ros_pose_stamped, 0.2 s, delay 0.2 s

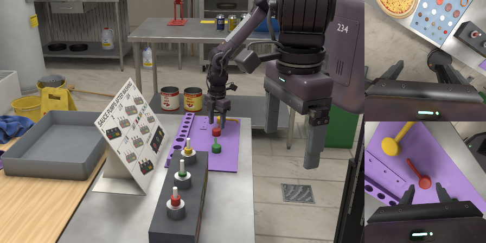R 210 -572 863, 1 0 -100, -39 92 0, 54. L 456 342 1297, 0 0 -100, 0 -100 0, 110. Base. Camera 774 817 1601, -26 -86 -44, -96 29 -2
right_pose: {position: {x: 0.2095, y: -0.5715, z: 0.8626}, orientation: {x: -0.201, y: 0.979, z: -0.001, w: 0.002}}
right_gripper: {position: 0.0538}
left_pose: {position: {x: 0.4559, y: 0.3421, z: 1.2971}, orientation: {x: -1.000, y: 0.000, z: 0.001, w: 0.000}}
left_gripper: {position: 0.1100}
base: {forward: 0.0000, left: 0.0000, turn_left: 0.000}

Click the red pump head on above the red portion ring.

right_pose: {position: {x: 0.2103, y: -0.5723, z: 0.8310}, orientation: {x: -0.202, y: 0.979, z: -0.001, w: 0.002}}
left_pose: {position: {x: 0.4562, y: 0.3421, z: 1.2969}, orientation: {x: -1.000, y: 0.000, z: 0.001, w: 0.000}}
base: {forward: 0.0000, left: -0.0001, turn_left: 0.000}
